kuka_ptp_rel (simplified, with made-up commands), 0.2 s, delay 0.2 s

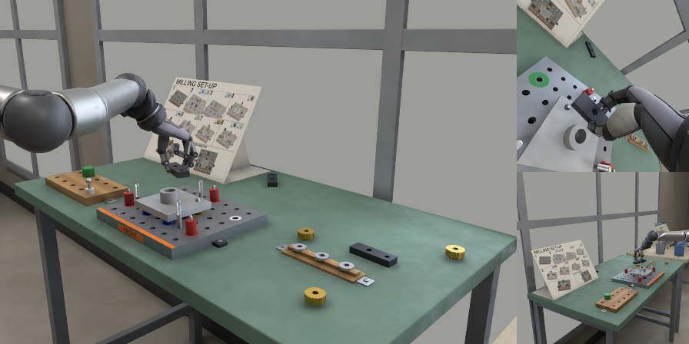R joints 151 98 28 118 52 72 -120, 447 -384 129, 0 0 -100, 85 -52 0, 23, tips 12 22 104, 19 57 105, 5 57 105, -8 36 47. Torso joints 757. Base. Camera -359 -1068 421, 83 49 -28, 51 -86 0

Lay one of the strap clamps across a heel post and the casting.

PTP_REL {A1 -0.02, A2 0.29, A3 0.11, A4 -0.14, A5 -0.01, A6 -0.04, A7 -0.33}
GRIP(8.5)
SET_base({forward -0.3, left -3.1, turn_left 0.01})
